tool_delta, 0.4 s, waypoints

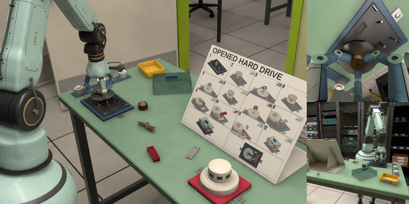R -244 707 1255, 0 100 0, -65 0 -76, 30, tips 0 -24 133, 19 10 133, -19 11 133. Base. Camera 748, -3 51 86, 100 6 0

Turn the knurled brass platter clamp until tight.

R500499500500500598482t500517489i477488481m522487481
